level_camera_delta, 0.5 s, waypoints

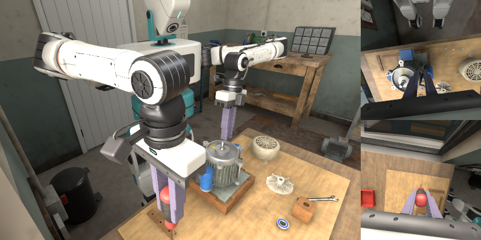R -28 336 254, 0 100 0, -70 0 71, 29. L 158 411 611, -7 98 -20, 69 19 69, 18. Base. Camera 597, -1 49 87, 100 2 0

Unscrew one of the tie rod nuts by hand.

R500499500500500500472 L499500500494584483500 B500500500
